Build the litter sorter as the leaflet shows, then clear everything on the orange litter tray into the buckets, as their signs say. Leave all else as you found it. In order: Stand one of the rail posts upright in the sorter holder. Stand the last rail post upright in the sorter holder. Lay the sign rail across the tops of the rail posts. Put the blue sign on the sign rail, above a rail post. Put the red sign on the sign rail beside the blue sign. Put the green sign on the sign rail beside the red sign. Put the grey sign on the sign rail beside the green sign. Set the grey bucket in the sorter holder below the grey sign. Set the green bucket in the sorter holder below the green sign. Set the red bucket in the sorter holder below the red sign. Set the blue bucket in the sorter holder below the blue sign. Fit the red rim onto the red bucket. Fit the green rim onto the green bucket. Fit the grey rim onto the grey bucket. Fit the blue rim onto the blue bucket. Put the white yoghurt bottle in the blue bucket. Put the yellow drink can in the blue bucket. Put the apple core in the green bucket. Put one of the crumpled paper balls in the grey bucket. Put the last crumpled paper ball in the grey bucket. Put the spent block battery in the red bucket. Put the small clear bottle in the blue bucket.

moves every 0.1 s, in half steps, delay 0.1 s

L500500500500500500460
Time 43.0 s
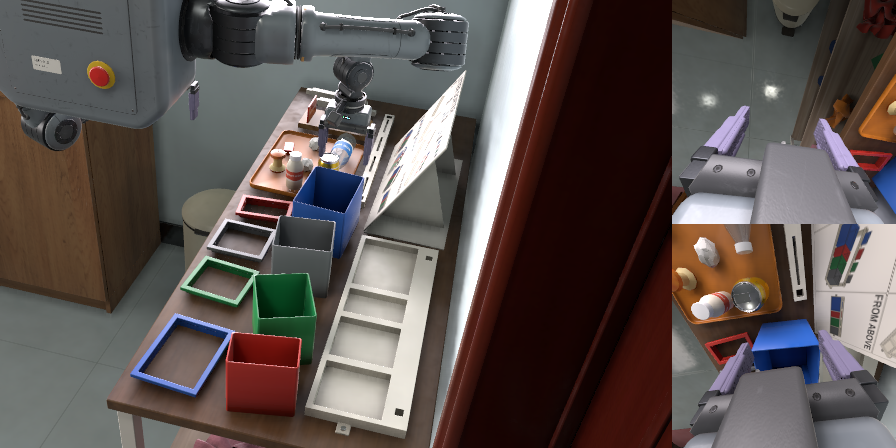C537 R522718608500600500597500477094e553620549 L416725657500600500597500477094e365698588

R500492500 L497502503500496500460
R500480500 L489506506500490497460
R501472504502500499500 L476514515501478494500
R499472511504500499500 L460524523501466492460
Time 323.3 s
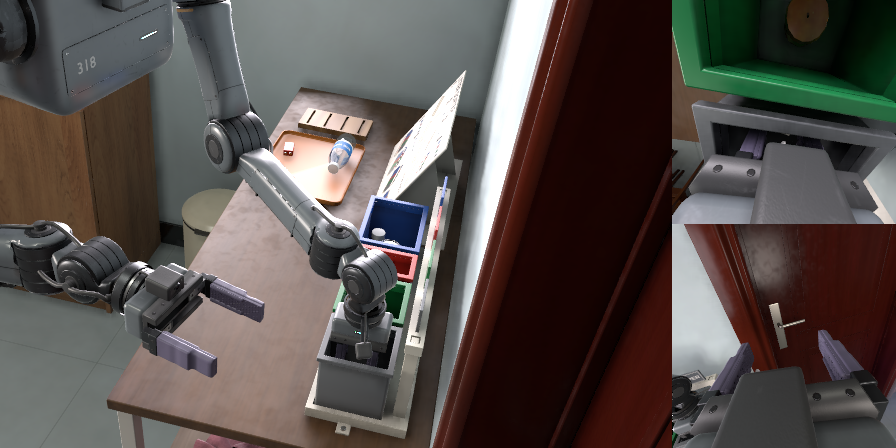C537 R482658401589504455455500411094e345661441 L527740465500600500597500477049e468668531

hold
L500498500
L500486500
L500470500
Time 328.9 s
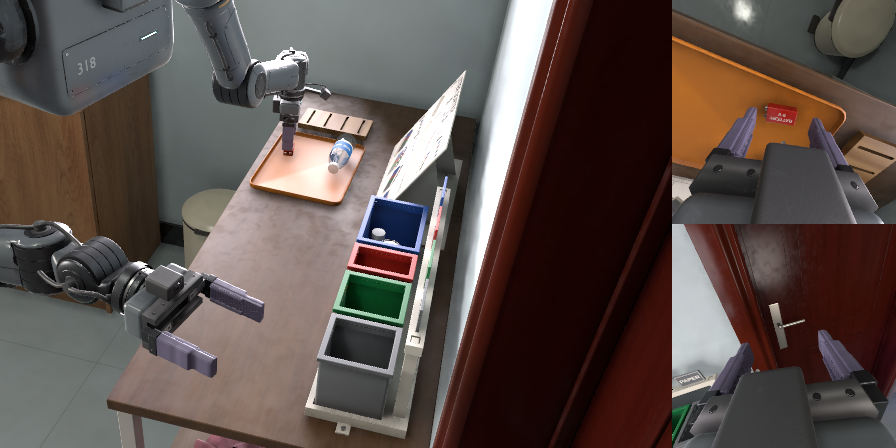C537 R482658401589504455455500411094e345661441 L489749672500600500505500600075e464666590

L502526499
hold
L500502500
L500500500500502500460
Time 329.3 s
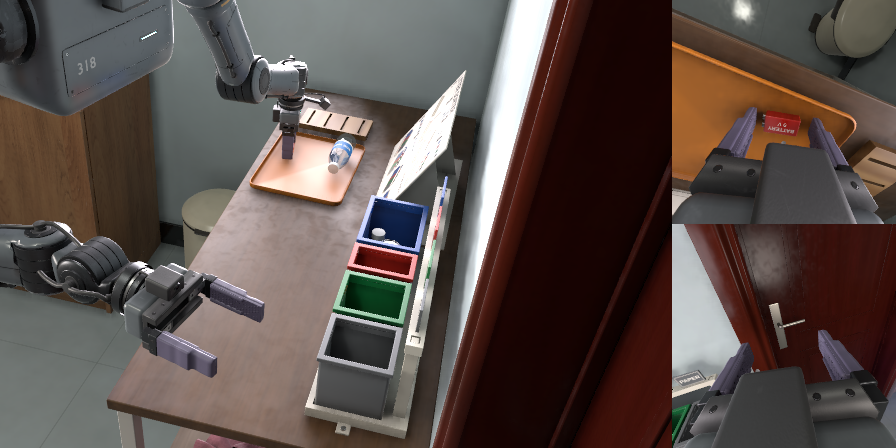C537 R482658401589504455455500411094e345661441 L489754672500600500505500600075e465665592

L500500500500502500460
L500500500500500500460
hold
hold
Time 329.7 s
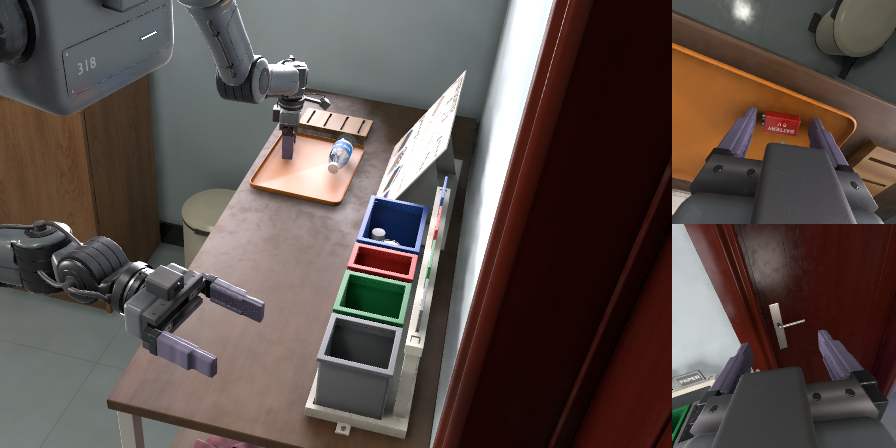C537 R482658401589504455455500411094e345661441 L489754672500600500506500600071e465665592

L500500500500500500460
L500500500500500500460
L500500500500500500490
L500498500500500500490
L500492500500500500490
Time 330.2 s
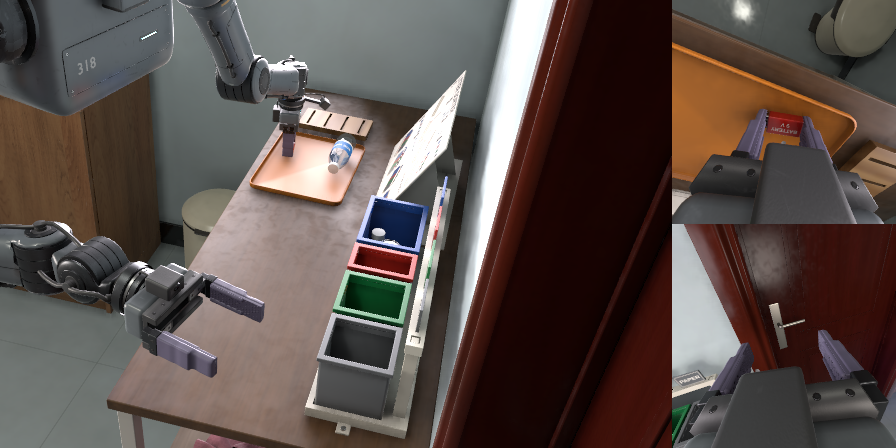C537 R482658401589504455455500411094e345661441 L489754672500600500506500600048e465665592

L500486500
L500474500
L500466500
L500472500
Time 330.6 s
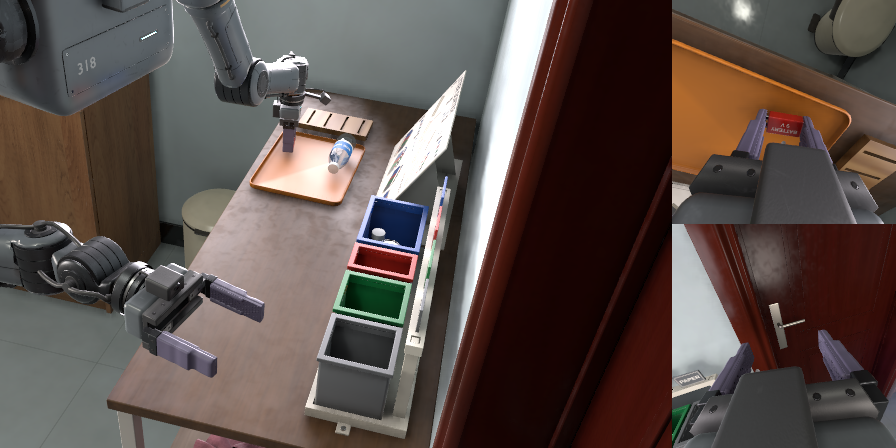C537 R482658401589504455455500411094e345661441 L489749672500600500506500600048e464666591

L498482501
L498490501
hold
hold
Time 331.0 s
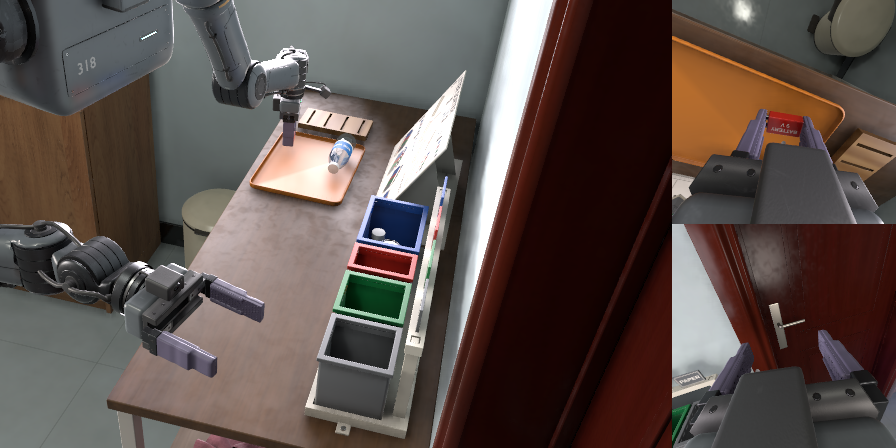C537 R482658401589504455455500411094e345661441 L489746672500600500506500600048e464667589

L505494488500502500500
L511488473500506500500
L520486442500514500500
L528482417500520500500
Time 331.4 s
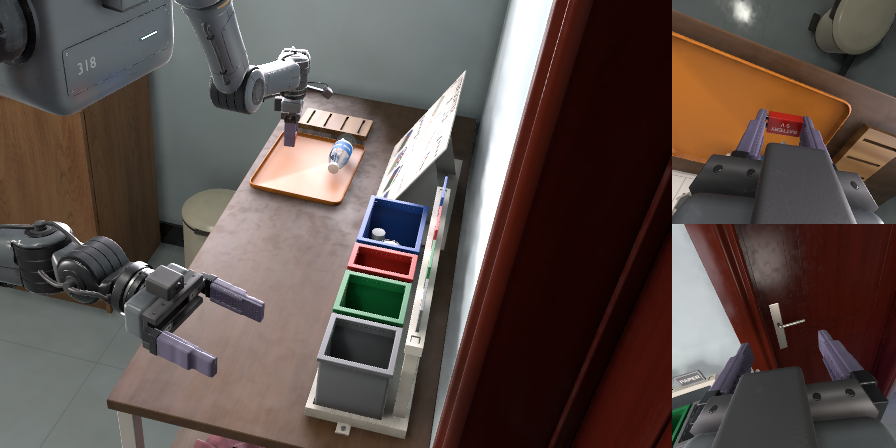C537 R482659401589504455455500411094e345661441 L491744668500600500509500600048e463668586

L535482395500522500500
L539482384500526500500
L541480377498530501500
L540478379498530501500
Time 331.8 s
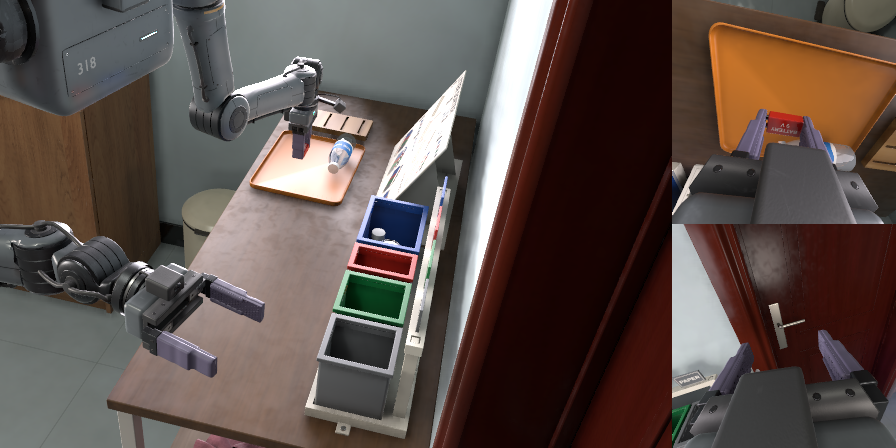C537 R482658401589504455455500411094e345661441 L499740644500600501528499596048e456673569

L539474381500532500500
L539468381499534498500
L538460383497536500500
L538454386498538501500e450496484
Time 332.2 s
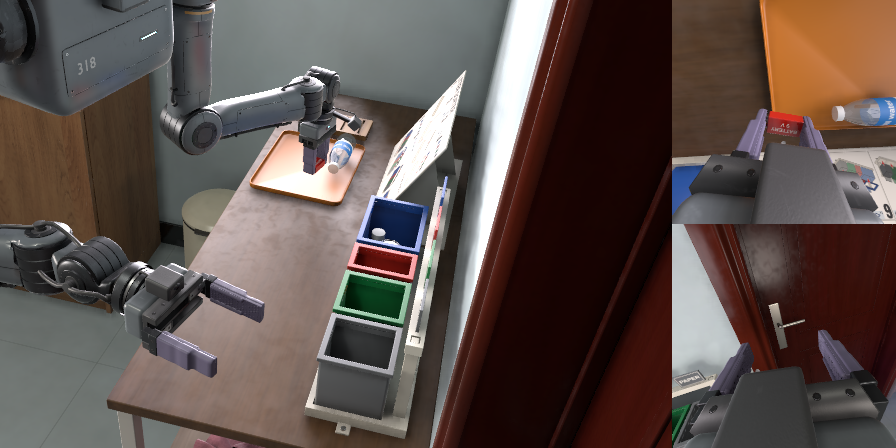C537 R482658401589504455455500411094e345661441 L507733618500600501551499586048e444675557

L536450387498542501500e456494495
L534446388497544500500
L534448388497544500500
L535452385500546500500
